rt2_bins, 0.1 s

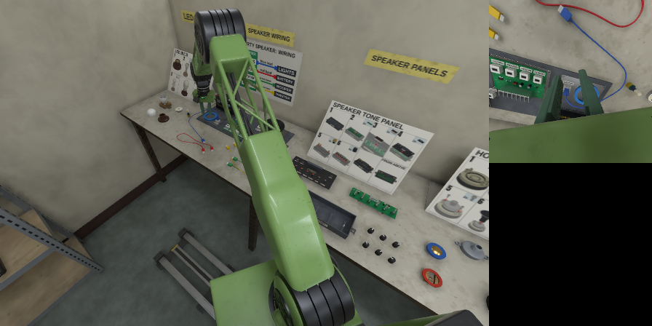R 1023 86 117, -6 2 -100, 39 92 0, 29. Base. Camera 16 171 785, 65 -20 -74, -29 -96 0

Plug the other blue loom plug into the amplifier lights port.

0 124 132 128 132 139 138 184 128 128 128
